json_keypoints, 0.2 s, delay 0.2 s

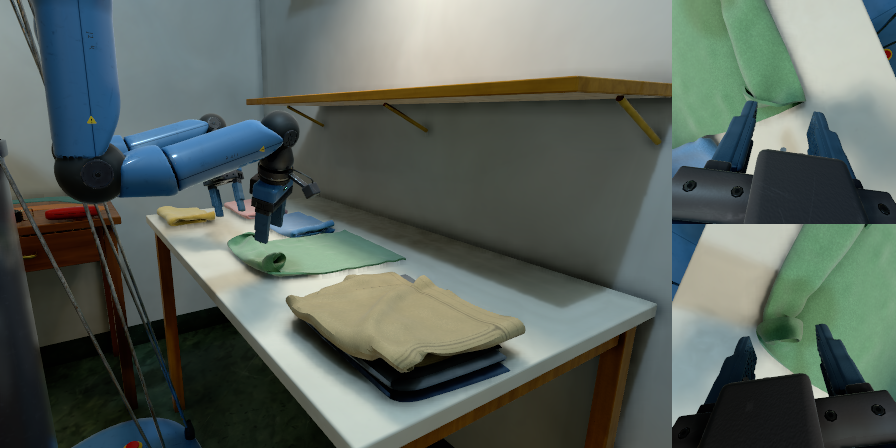R 381 -119 109, 3 36 -93, 76 60 26, 61. L 380 128 105, 3 -38 -93, -75 60 -27, 51. Base. Camera 16 -956 350, 52 82 -25, 84 -54 0
{"right": {"points": [377.2, -162.3, 221.2, 350.6, -142.9, 99.0, 411.4, -94.6, 119.9]}, "left": {"points": [376.3, 173.0, 216.0, 353.6, 149.5, 95.2, 407.1, 106.5, 114.6]}, "base": [0.0, 0.0, 0.000]}

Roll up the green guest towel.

{"right": {"points": [385.3, -189.0, 206.7, 364.2, -159.5, 84.2, 416.4, -99.6, 120.9]}, "left": {"points": [385.1, 201.2, 200.5, 368.0, 162.6, 82.2, 412.8, 113.3, 115.2]}, "base": [0.1, 0.0, 0.000]}
